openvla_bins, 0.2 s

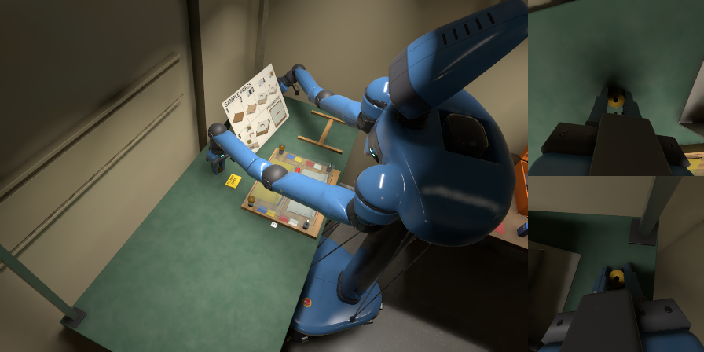R 37 -465 1823, -67 43 61, 11 -75 65, 28. L -205 -30 1426, -9 65 75, 70 -49 51, 29. Base. Camera 1069, 9 -65 -75

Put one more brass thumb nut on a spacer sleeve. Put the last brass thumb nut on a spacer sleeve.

128 128 128 128 128 128 0 128 128 129 128 128 128 0 128 128 128
